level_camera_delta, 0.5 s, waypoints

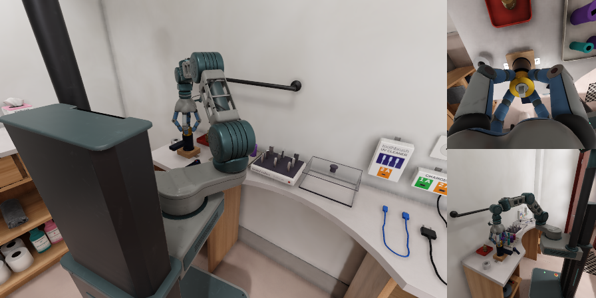R -181 405 980, -1 100 -1, 0 -1 -100, 42, tips 0 -29 157, 30 0 157, 0 32 157, -31 0 157. Base. Camera 1351, 1 47 88, 100 -1 0

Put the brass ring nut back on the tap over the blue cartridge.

R500504500500507500485t500519492i471501485m499470485r530501485 B500500500
